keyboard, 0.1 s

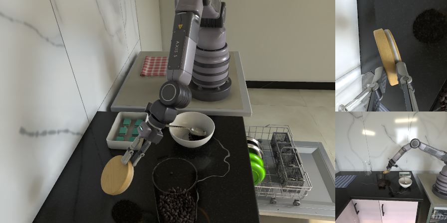R -119 474 436, -60 74 -29, 67 67 32, 15. Camera 1494, -3 60 80, 100 6 0

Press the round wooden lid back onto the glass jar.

> d8 r21 s5 k1 q2 j2 x13
